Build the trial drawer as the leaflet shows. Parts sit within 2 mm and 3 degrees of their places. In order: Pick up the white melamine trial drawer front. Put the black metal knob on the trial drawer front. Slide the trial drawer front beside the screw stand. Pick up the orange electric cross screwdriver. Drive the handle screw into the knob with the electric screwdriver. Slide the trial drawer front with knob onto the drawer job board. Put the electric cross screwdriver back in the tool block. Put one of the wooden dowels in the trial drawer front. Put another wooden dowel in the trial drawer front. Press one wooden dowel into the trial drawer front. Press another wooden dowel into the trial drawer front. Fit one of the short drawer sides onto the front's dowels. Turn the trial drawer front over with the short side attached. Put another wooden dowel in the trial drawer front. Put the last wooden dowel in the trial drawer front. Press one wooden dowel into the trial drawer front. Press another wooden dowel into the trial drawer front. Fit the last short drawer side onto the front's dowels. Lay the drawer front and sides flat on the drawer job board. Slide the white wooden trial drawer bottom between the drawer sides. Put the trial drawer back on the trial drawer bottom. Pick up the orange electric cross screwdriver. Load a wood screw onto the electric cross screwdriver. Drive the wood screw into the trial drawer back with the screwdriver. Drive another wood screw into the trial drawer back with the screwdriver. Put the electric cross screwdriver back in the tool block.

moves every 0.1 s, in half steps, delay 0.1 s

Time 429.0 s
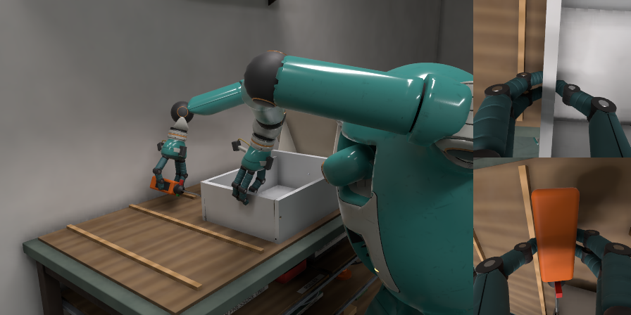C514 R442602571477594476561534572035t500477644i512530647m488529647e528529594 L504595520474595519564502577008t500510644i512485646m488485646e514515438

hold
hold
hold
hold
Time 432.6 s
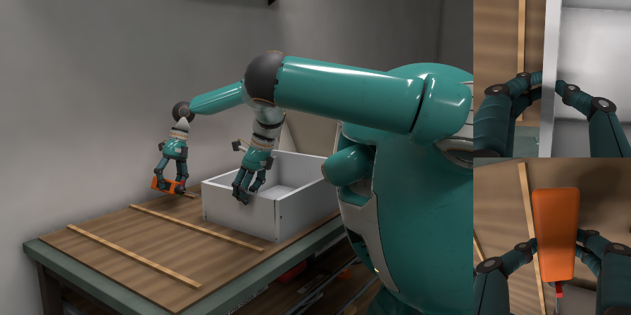C514 R443602570476594476561534572035t500477644i512530647m488529647e529529595 L504595520475595519564502577008t500510643i512485646m488485646e514515438

hold
hold
hold
hold
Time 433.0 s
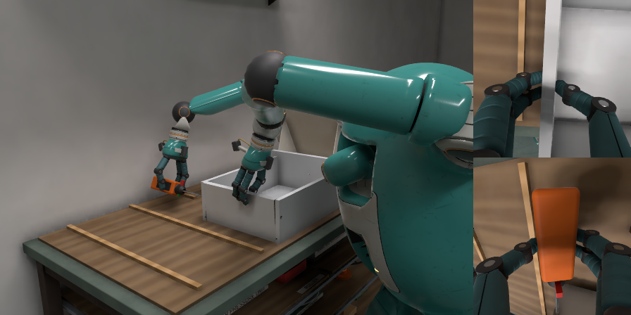C514 R443602570476594476561534572035t500477644i512530647m488529647e529529595 L504595520475595519564502577008t500510643i512485646m488485646e514515438

hold
hold
hold
hold
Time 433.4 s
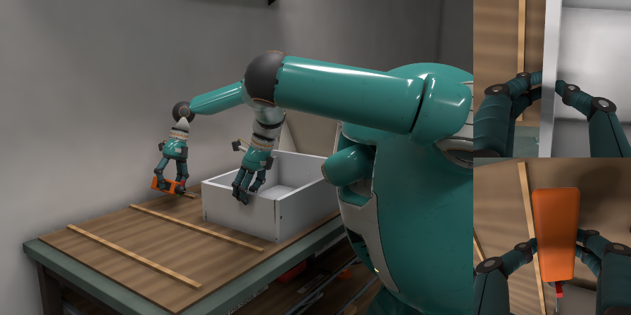C514 R443602570476594476561534572035t500477644i512530647m488529647e529529595 L504595520475595519564502577008t500510643i512485646m488485646e514515438

hold
hold
hold
hold
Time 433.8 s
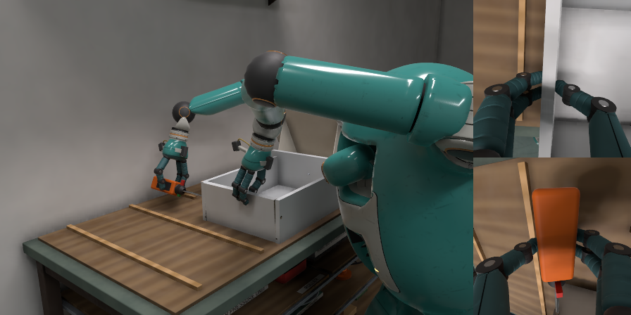C514 R443602570476594476561534572035t500477644i512530647m488529647e529529595 L504595520475595519564502577008t500510643i512485646m488485646e514515438

R512502486
hold
hold
hold
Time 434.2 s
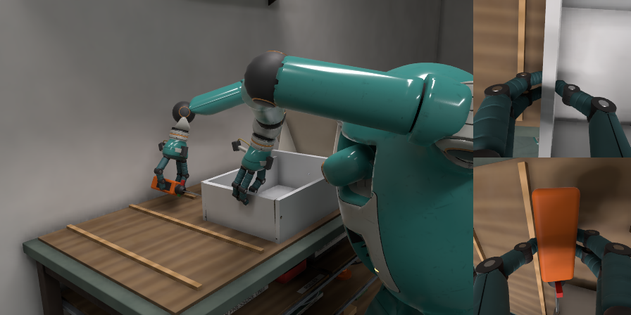C514 R443602570476594476561534572035t500477644i512530647m488529647e529529595 L504595520475595519564502577008t500510643i512485646m488485646e514515438

hold
hold
hold
hold
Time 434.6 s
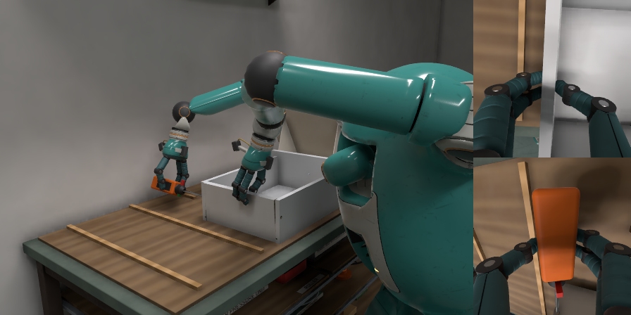C514 R443602570476594476561534572035t500477644i512530647m488529647e529529595 L504595520475595519564502577008t500510643i512485646m488485646e514515438

hold
hold
hold
hold
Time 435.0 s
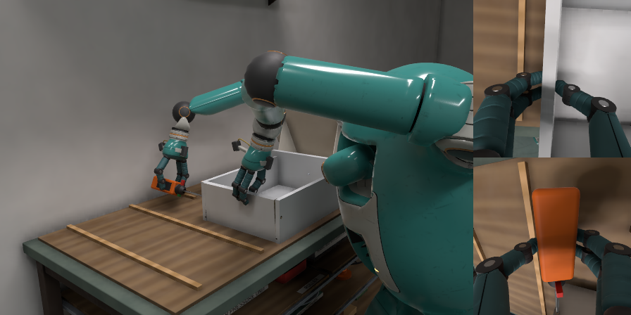C514 R443602570476594476561534572035t500477644i512530647m488529647e529529595 L504595520475595519564502577008t500510643i512485646m488485646e514515438

hold
hold
hold
hold
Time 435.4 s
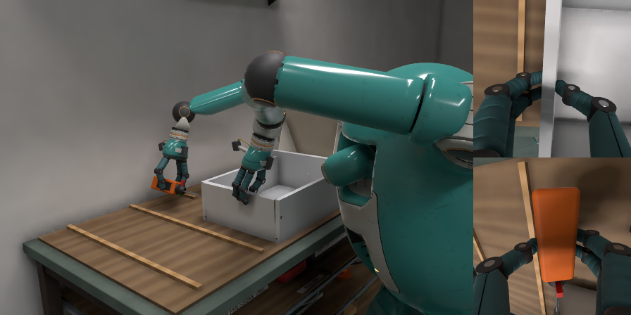C514 R443602570476594476561534572035t500477644i512530647m488529647e529529595 L504595520475595519564502577008t500510643i512485646m488485646e514515438

hold
hold
hold
hold
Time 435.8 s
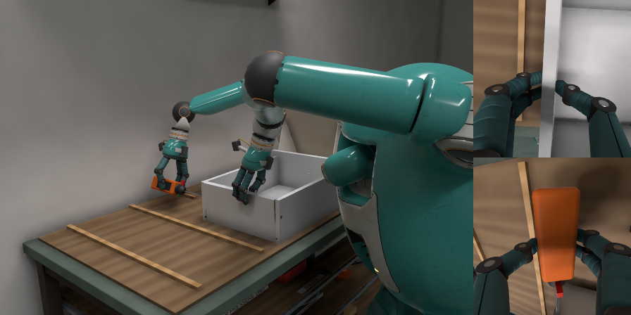C514 R443602570476594476561534572035t500477644i512530647m488529647e529529595 L504595520475595519564502577008t500510643i512485646m488485646e514515438

hold
hold
L490498510
R512504486
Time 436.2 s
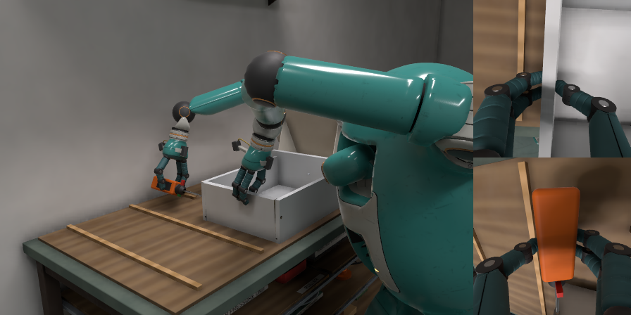C514 R443602570476594476561534572035t500477644i512530647m488530647e529529595 L504595520475595519564502577008t500510643i512485646m488485646e514515438

L491498512
hold
hold
L490498510503500500500
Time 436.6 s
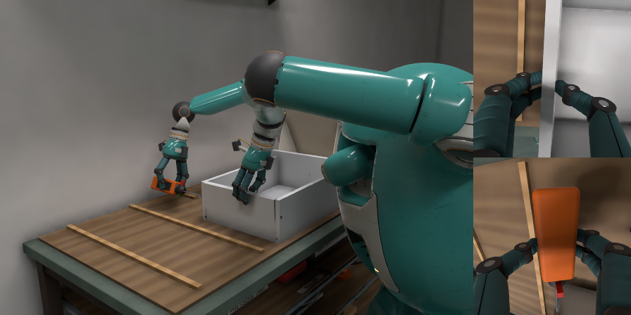C514 R443602570476594476561534572035t500477644i512530647m488530647e529529595 L504595520474595519564502577008t500510643i512484646m488485646e514515438

R514502485
hold
L490498510502500503500
hold
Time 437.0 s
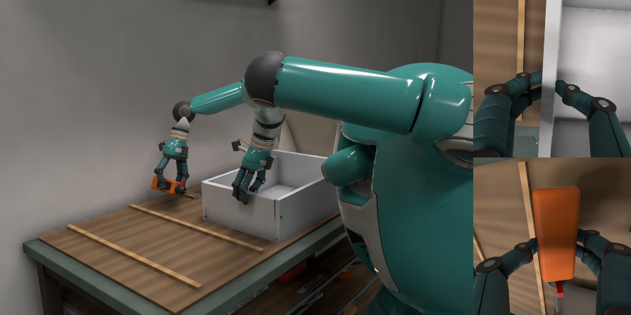C514 R443602570476594476561534572035t500478644i512530647m488530647e529529595 L504595520475595519564501577008t500510643i512484646m488485646e514515438

R514504485
hold
R512504483
hold
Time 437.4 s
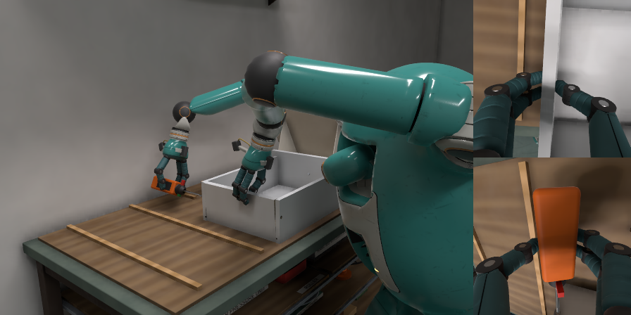C514 R443602570476594476561534572035t500478643i512530647m488530647e529529595 L504595520474595519564502577008t500510643i512485646m488485646e514515438

L490498510
hold
hold
R512504486 L492498509
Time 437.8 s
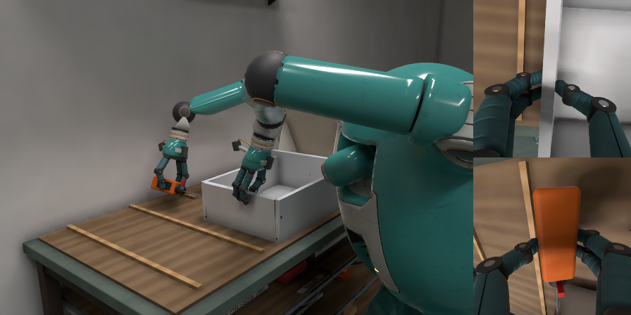C514 R443602570476594476561534572035t500478643i512530647m488530647e529529595 L504595520474595519564502577008t500510643i512485646m488485646e514515438

R509504488 L493498508
R506502491 L495498506
R505502494 L496498505
R502500496 L498498504
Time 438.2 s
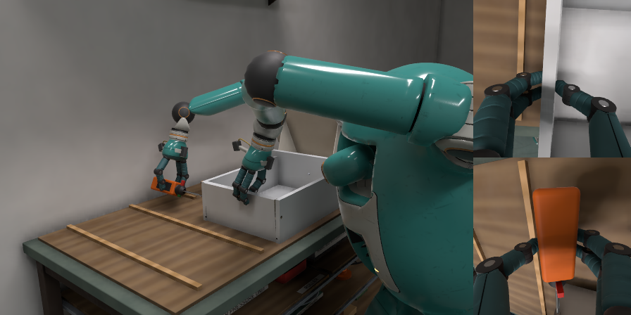C514 R443603570477594475561534572035t500478643i512530647m488530647e528529594 L504595520474595519563502577008t500510643i512485646m488485646e514515438

R500500497 L500498503
hold
hold
R502498499
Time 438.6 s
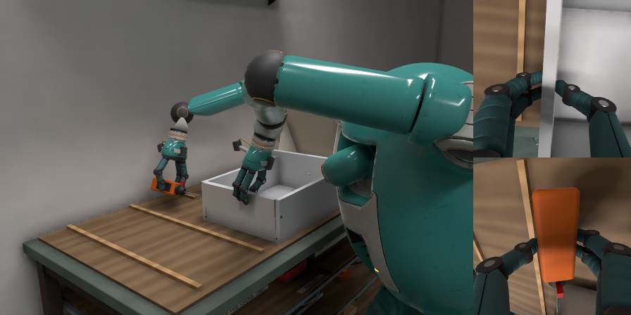C514 R442603570478594475561533572035t500478644i512530647m488530647e528530594 L504595520474594520563502577008t500510643i512485646m488485646e514515438

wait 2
L500502503
L500506503
L500510503
L500512503m500525488
L501512504
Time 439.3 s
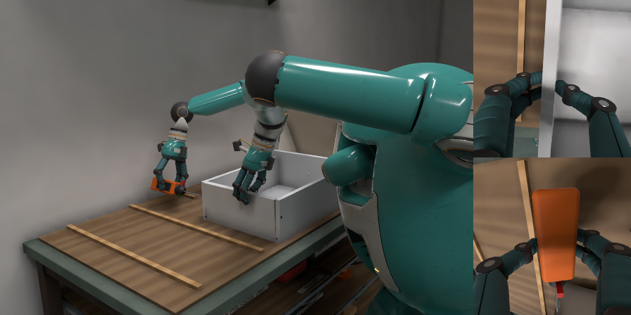C514 R442603570478594476561533572035t500478644i512530647m488530647e527530594 L504595520473594520563502577008t500510643i512485646m488485646e514515438

L502512506498500501500
L502512506
L503512508498502501500
L504512509497502502500
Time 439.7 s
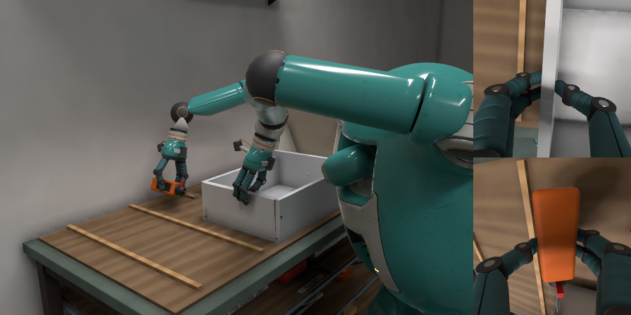C514 R442603570478594475561533572035t500478644i512530647m488530647e527530594 L504595520472594519563503577008t500509643i512484646m488484646e514515439

L504512509
hold
hold
R502498496
R504498495499500498500
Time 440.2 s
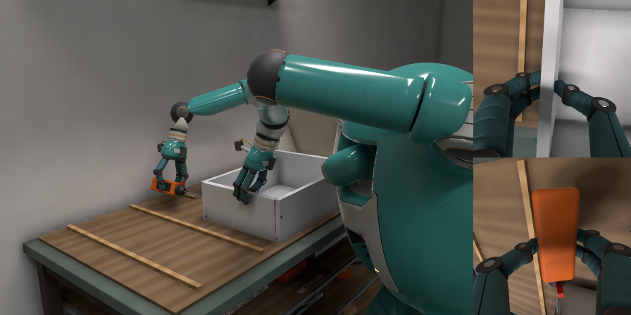C514 R442603570478594475561533572035t500478644i512530647m488530647e527530594 L505595520471594517563505577008t500509642i512484646m488484646e515515440

R505500496494500502500
R505500496489500508500
R505500496487500510500
R506500498486500508500
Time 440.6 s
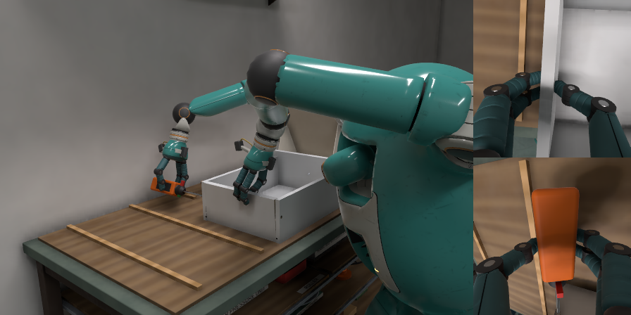C514 R442603570474592472560538571035t500478644i512530647m488530647e529529595 L505595520471594517563505577008t500509642i512484646m488484646e515515440

R506500498484500509500 Lt500474485m500527488
R505500496484500509500 Lt500473484
R505500496486500508500
R505500496487500510500
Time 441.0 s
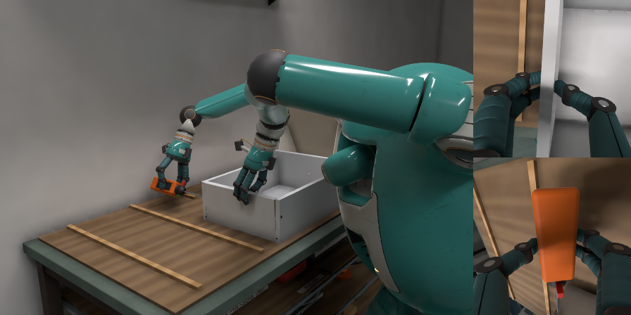C514 R442603570467587462556550566035t500478644i512530647m488530647e533529597 L505595520471594517563505577008t500509643i512484646m488484646e515515440

R505500496486500511500
R506500498484500509500
R506502498486500508500
R505502496486500508500
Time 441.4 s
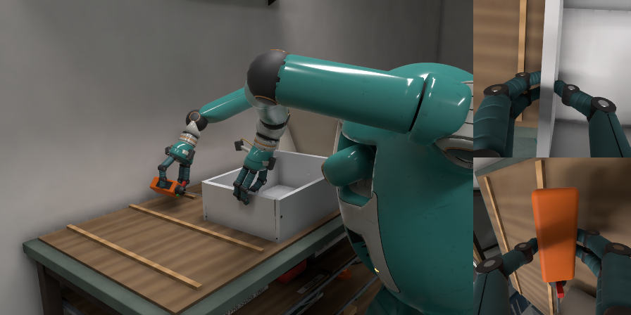C514 R443603570460579454551561561035t500478644i512530647m488530647e536530598 L505595520471594517563505577008t500509643i512484646m488484646e515515440

R505500496486500508500
R505500496486500511500
R505502496486498511500
R505502496486498508500
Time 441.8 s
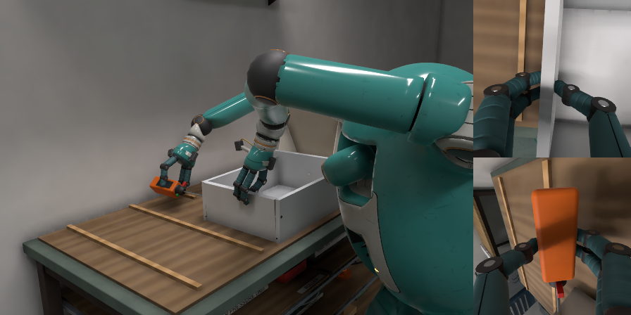C514 R443603570454571447546571554035t500478644i512530647m488530647e538532600 L505595520471594517563505577008t500509643i512484646m488484646e515515440

R505500496491500504500
hold
hold
hold
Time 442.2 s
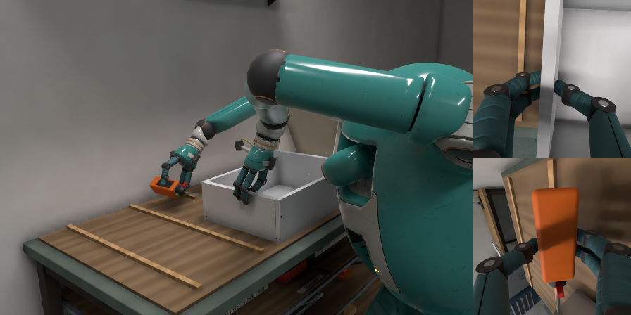C514 R443603570451565443542576550035t500478644i512530647m488530647e540533600 L505595520471594517563505577008t500509643i512484646m488484646e515515440

R500502500 L501508504
R495502504e497516500 L500504503502500496500
R490500507e499516498 L497500500504500495500
R488498511e496514498 L496498498505502496500t500479488i500520492m500520492
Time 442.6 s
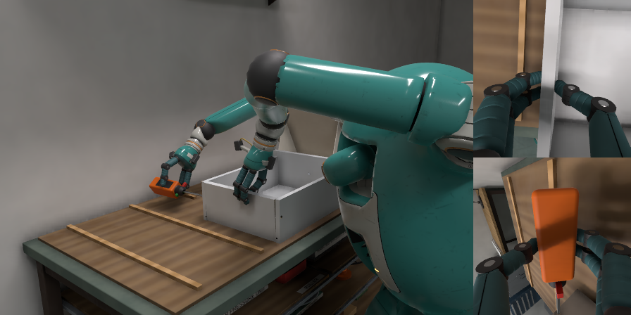C514 R442603570451565442542576550035t500478644i512530647m488530647e539535600 L505595520472594518563504577008t500509643i512484646m488484646e515515440

R487492510502500499500e493512498 L499498498t500492496i500507498m500507498
R490486510504500495500e492502496 L499498498502500499500t500500499i500499500m500499500
R490458507510502490500e492476496 Lt500501500i500497500m500498500
R492436503519502486500 L500500500t500502500i500496500m500496500
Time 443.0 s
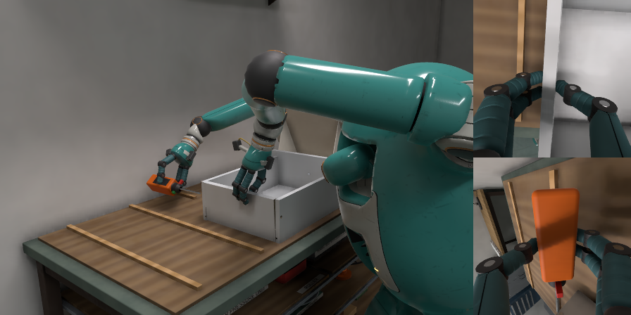C514 R439600573453568443544574551035t500478644i512530647m488530647e538537600 L504595520474594520564501577012t500512644i512483646m488483646e514515438

R494428502521500482500 Lt500503500i500496500m500496500
R496424501521500482500 L502494499t500516501i500488500m500488500
R498426497521500482500 L500466500t500521501i500486500m500486500
R504428489521500482500 L500434500t500517501i500489500
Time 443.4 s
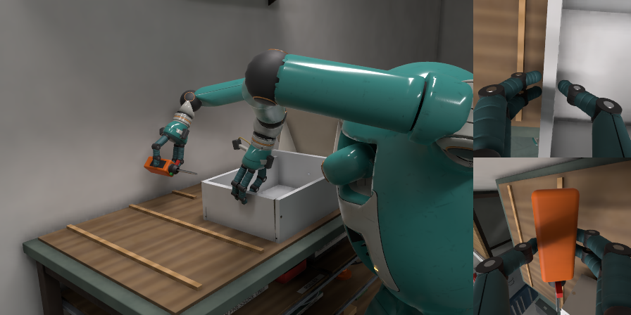C514 R438585573462581456553558562035t500477644i512530647m488530647e535528598 L504593520474594520564501577027t500520644i512476646m488476647e514514438

R518442471520502483500 L500420500
R531462454518502487500 L499418498501500502500
R539478446514500489500 L490416500506502511500
R543486443510500490500 L478416501511502522500t500501500
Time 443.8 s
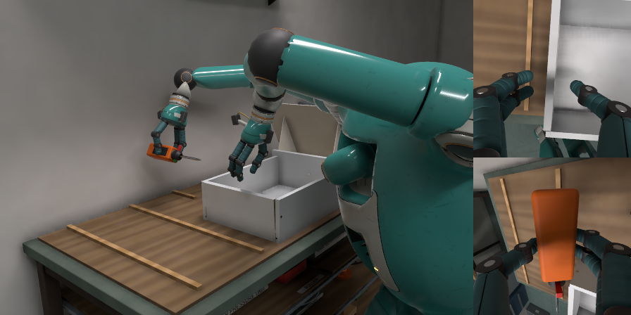C514 R443574566472591468559542568035t500477644i512530647m488530647e534522596 L504576520472594521564501577049t500533645i512467646m488467646e516506435

R543492441508500491500 L465418504517504530500
R541492447508500491500 L456426505522504536500
R525494466 L446440515522504536500
R509498488t500531485i500471490m500471490 L440458527521504534500
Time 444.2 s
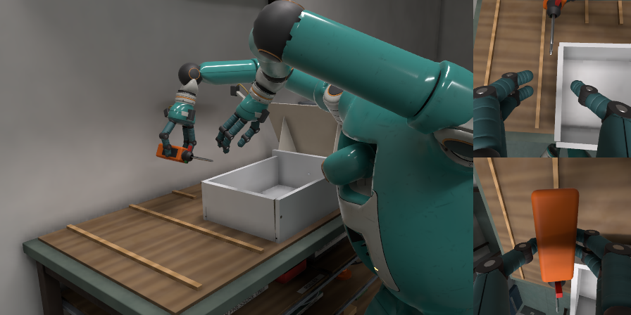C514 R452573554477594475562534571035t500477644i512530647m488529647e535519597 L495558522452581534565506576049t500534645i512467646m488467646e518496429

L436482538516504528500
L436500545511504522500
R500498500 L436510548509502518500
L437514547510502517500
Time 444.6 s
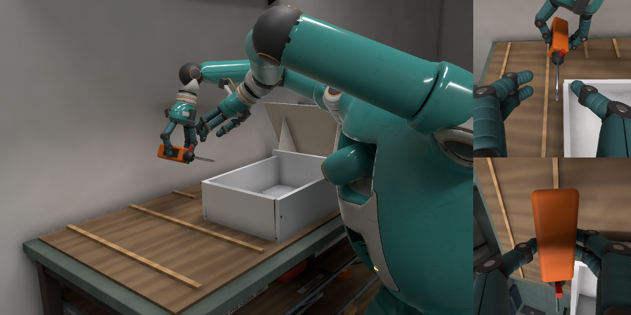C514 R453573554478594474562534571035t500477644i512530647m488530647e535519597 L480554531439566544565511575049t500534645i512467646m488467646e517498431

L437514547510502517500
L442514543509502516500
L465508526506502511500
L489504508
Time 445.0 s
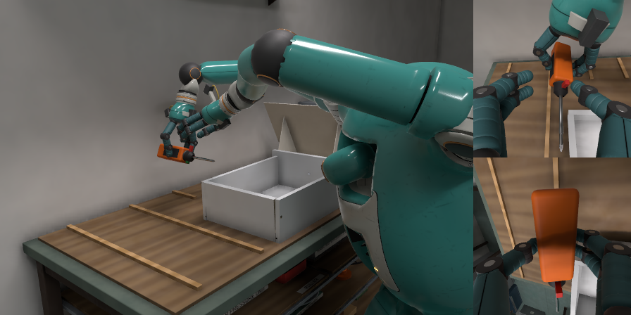C514 R453573554478594474562534571035t500477644i512530647m488530647e535519597 L467557540432555549565514575049t500534645i512467646m488467646e517506439

hold
hold
hold
hold
hold
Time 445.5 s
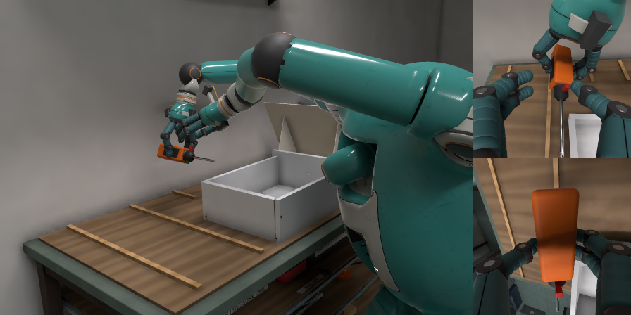C514 R453573554478594474562534571035t500477644i512530647m488530647e535519597 L467557541432554549565514575049t500534645i512467646m488467646e517507440

L500500500
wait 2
L491508504
L484514509
L486518508
L489516506e502508509
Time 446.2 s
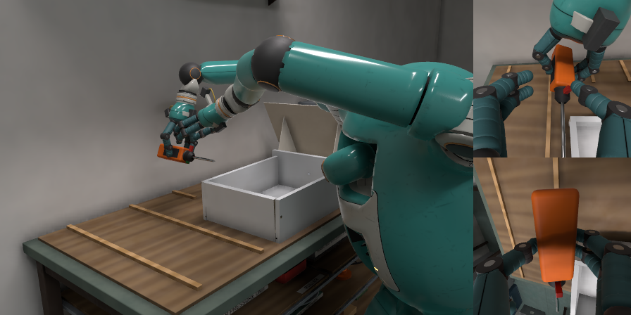C514 R453573554478594474562534571035t500477644i512530647m488530647e535519597 L465558542432554549565514575049t500534645i512467646m488467646e517509441

L491514502
L494510499
L499506498
hold
